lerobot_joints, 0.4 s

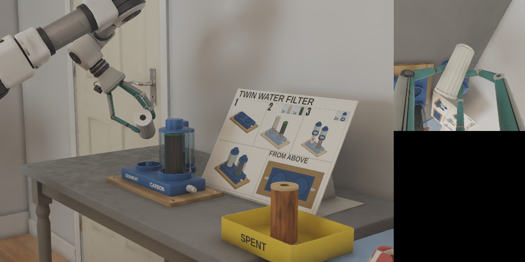R joints 129 19 -115 104 -103 86 -77, 625 -79 157, 56 -34 -75, 72 -23 65, 48, tips 0 -46 198, 18 14 196, -18 14 197. Torso joints 247. Camera -492 -1642 444, 64 75 -17, 76 -65 -1
{"j1.pos": 129.0, "j2.pos": 18.8, "j3.pos": -114.7, "j4.pos": 103.6, "j5.pos": -103.1, "j6.pos": 85.9, "j7.pos": -76.9, "grip.pos": 27, "thumb_x.pos": 0.0, "thumb_y.pos": -45.7, "thumb_z.pos": 198.4, "index_x.pos": 17.5, "index_y.pos": 13.9, "index_z.pos": 196.3, "middle_x.pos": -18.2, "middle_y.pos": 14.1, "middle_z.pos": 196.5, "t1.pos": 247.0}

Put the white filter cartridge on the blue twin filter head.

{"j1.pos": 140.2, "j2.pos": 19.6, "j3.pos": -125.6, "j4.pos": 124.7, "j5.pos": -107.1, "j6.pos": 93.2, "j7.pos": -109.1, "grip.pos": 19, "thumb_x.pos": 0.0, "thumb_y.pos": -5.7, "thumb_z.pos": 188.6, "index_x.pos": 17.3, "index_y.pos": -12.6, "index_z.pos": 191.2, "middle_x.pos": -16.7, "middle_y.pos": -12.7, "middle_z.pos": 190.6, "t1.pos": 248.6}
